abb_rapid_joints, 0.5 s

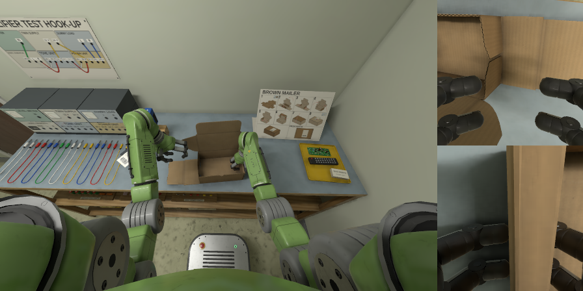R joints -10 -3 44 55 142 117 54, 510 -117 0, 0 3 -100, -12 99 3, 5, tips 18 -7 128, 18 14 128, -18 14 130, -18 -7 127. L joints 12 -18 72 65 127 165 20, 473 197 172, 4 -33 -94, -11 94 -33, 48, tips 18 32 131, 18 -32 131, -18 -32 131, -18 32 131. Torso joints 792. Base. Camera 105 1 778, 58 1 -81, 2 -100 0
T_ROB_R: MoveAbsJ [-9.6,-3.3,44.3,54.7,142.3,117.4,53.8], vmax, fine, tool0;
T_ROB_R: g_MoveTo 4.8;
T_ROB_R: Set_thumb [18.2,-6.5,127.8];
T_ROB_R: Set_index [18.4,14.2,127.5];
T_ROB_R: Set_middle [-18.4,13.6,130.4];
T_ROB_R: Set_ring [-18.4,-7.3,127.1];
T_ROB_L: MoveAbsJ [12.2,-18.1,71.6,64.7,127.2,164.6,20.1], vmax, fine, tool0;
T_ROB_L: g_MoveTo 48.3;
T_ROB_L: Set_thumb [18.3,32.2,130.6];
T_ROB_L: Set_index [18.4,-32.0,130.5];
T_ROB_L: Set_middle [-18.4,-32.2,130.6];
T_ROB_L: Set_ring [-18.4,31.9,130.8];
Set_torso [791.5];
Set_base [0.0,0.0,0.0];

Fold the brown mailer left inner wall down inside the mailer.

T_ROB_R: MoveAbsJ [-10.0,-3.2,44.1,54.6,142.1,117.1,54.1], vmax, fine, tool0;
T_ROB_R: g_MoveTo 0.0;
T_ROB_R: Set_thumb [18.7,5.8,116.9];
T_ROB_R: Set_index [16.4,1.2,122.5];
T_ROB_R: Set_middle [-20.4,-10.4,119.4];
T_ROB_R: Set_ring [-19.4,17.7,97.1];
T_ROB_L: MoveAbsJ [26.3,-10.8,56.6,63.4,137.1,154.5,13.2], vmax, fine, tool0;
T_ROB_L: Set_index [18.4,-32.1,130.4];
T_ROB_L: Set_middle [-18.4,-31.5,130.8];
T_ROB_L: Set_ring [-18.4,32.2,130.8];
Set_base [0.0,0.1,0.0];
